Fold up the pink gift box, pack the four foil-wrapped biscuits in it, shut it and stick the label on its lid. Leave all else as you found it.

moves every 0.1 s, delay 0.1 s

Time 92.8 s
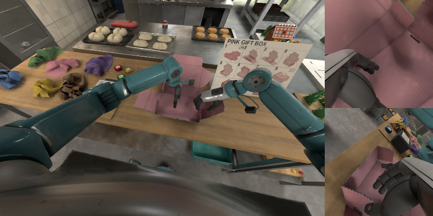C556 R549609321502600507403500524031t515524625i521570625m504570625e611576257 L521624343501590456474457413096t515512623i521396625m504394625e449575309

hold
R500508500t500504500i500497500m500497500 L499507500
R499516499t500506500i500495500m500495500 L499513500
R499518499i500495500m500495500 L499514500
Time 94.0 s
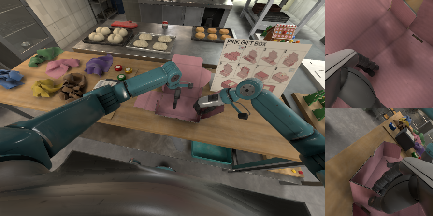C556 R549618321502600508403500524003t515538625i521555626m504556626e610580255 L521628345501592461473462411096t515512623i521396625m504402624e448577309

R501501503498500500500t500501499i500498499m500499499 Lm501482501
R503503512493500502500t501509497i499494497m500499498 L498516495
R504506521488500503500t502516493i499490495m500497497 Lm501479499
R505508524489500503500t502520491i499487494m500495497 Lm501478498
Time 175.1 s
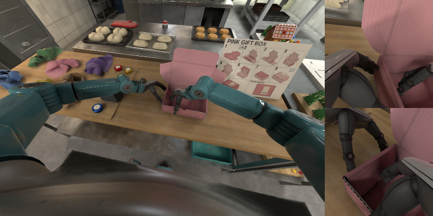C556 R515625337464590474488523597096t515488623i520606624m504606625e592572278 L501622354575561475479486403096t515513623i520397625m504394625e404568303

R486504498495487500500e485495511 Lt501499501i501505501
R485504498498489500500 Lt503498501i502504501
R485503498501492500500 Li503503501
R484502497503493501500i510503500 Lt505496502i504503501
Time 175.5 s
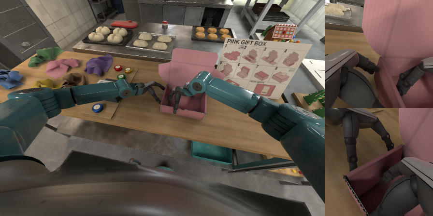C556 R513625337467588466478528593096t516487623i513602624m502606625e588570281 L500623355577560480481491402096t512515622i519400626m504394625e402570301

R484500497503493502500t499502501i511504500 Lt506495502
R487498498504494503500t499503501i512504500 Lt507495502
R491497499505495502500t499504501i512503499 Lt507494502i504503501
L506500497500501500500
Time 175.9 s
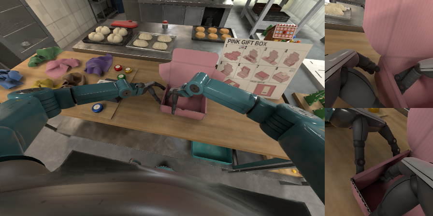C556 R511625337469590469474523594096t516486622i516602625m503607625e588571281 L501623354577560479480491402096t513514622i520401626m504394625e402570300

Ri511506498 Lt506494502i503503500
Rt498503501i512508497 Lt506494502i503503500
Ri513509497
Ri513510496 Lt506493502i502506502
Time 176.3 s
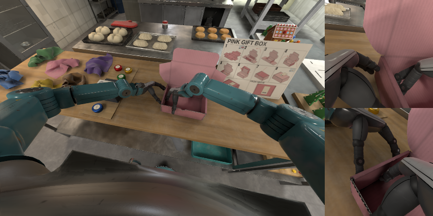C556 R511625337470591471474521594096t516487623i516600626m504606625e588571281 L500623354577561479480491402096t515514622i521400625m504394625e402570301

Ri514511496 Li502507503
Ri515511496 Li502508502
Rt497505501i515512495 Lt506494501i502506501
Ri516512495 Li502505501
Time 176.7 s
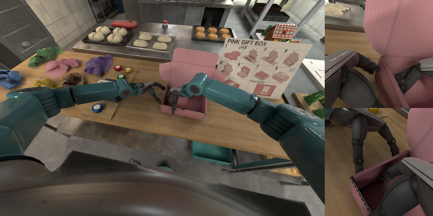C556 R511625337470591471474522594096t516487623i518602625m504606625e588571281 L500623354577561479480491402096t515514622i521400626m504394625e402570301

Ri517512495 Li502505501
Ri517512494 Lt507495501
Rt497501500i517512494 L508501498
Rt497500500i517512494 Li502508502
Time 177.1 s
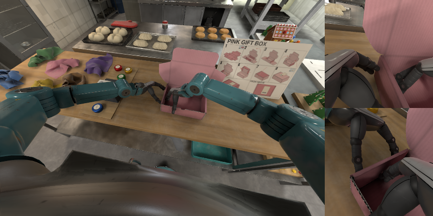C556 R511625337470591471475522594096t515490624i520604625m504606625e588571281 L500623354577561479480491402096t514511622i521399625m504394625e402570301

Rt498500499i517512494
Rt498500499i517512494 Li502509502
Lt508497501
Rt498500499i517513493 Li502509502
Rt501498500 Li502509502
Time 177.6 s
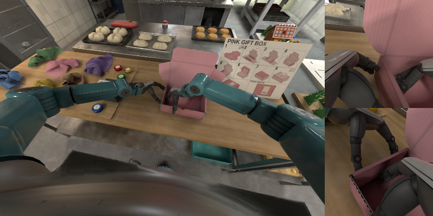C556 R511625337470591471475522594096t513490623i522604625m504606625e588571281 L500623354577561479480491402096t514512622i521399625m504394625e402570301

Rt502499501i516513493 Li502509502
Ri516514493 Li502509502
Ri515514493 Lt509495501i502510502
Rt501501500
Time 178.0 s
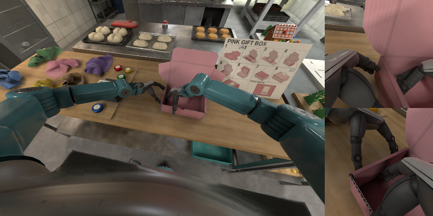C556 R511625337470591471475522594096t515487623i522605624m504606625e588571281 L500623355577561479480492402096t514513622i521400626m504394625e402570301

hold
Ri515513493
hold
Ri514514493
R489497497499498503500
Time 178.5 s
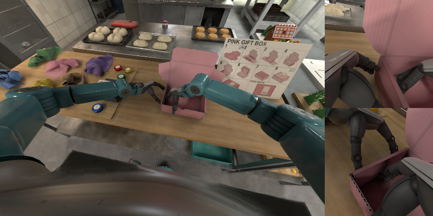C556 R511626337470591471475522594096t516488623i522605624m504606625e588571281 L499623354577561479480492402096t514512622i521400626m504394625e402569301

R488499494496500503500 Lt508496501
R489501493493500502500
R491503494492498502500
R493506496494497502500i513508495 Lt508496501
